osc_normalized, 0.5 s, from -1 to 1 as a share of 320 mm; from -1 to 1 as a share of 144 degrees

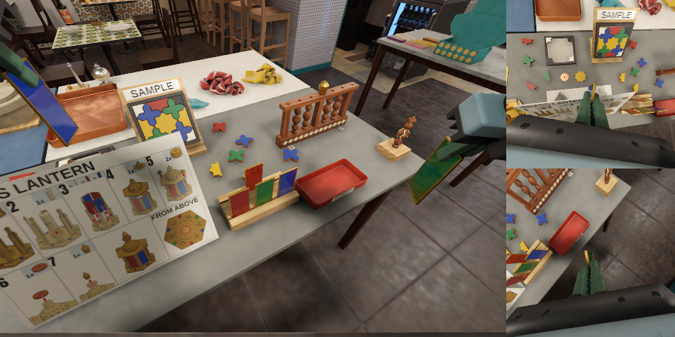R 431 -332 312, 38 -7 -92, -17 -98 0, 3. L 480 335 422, 41 7 -91, 19 -98 1, 3. Base. Head 0 47. Camera 173 -1 556, 68 0 -73, 0 -100 0

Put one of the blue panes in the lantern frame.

[0.000, 0.000, 0.000, 0.000, 0.000, 0.000, 1.00, 0.000, 0.000, 0.000, 0.000, 0.000, 0.000, 1.00, -0.026, 0.083, 0.013, 0.000, 0.000]
